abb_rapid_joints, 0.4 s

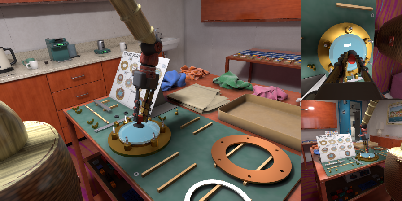R joints -4 19 37 90 1 51 93, 495 38 104, -30 0 -95, -95 0 30, 26. Torso joints 258. Base. Camera 109 -586 487, 53 75 -40, 79 -61 -8
MoveAbsJ [-3.8,19.1,36.7,90.5,1.5,51.2,92.7], vmax, fine, tool0;
g_MoveTo 25.9;
Set_torso [257.6];
Set_base [0.0,0.0,0.0];

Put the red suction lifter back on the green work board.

MoveAbsJ [-3.3,19.3,36.4,90.1,1.3,51.7,92.4], vmax, fine, tool0;
g_MoveTo 0.0;
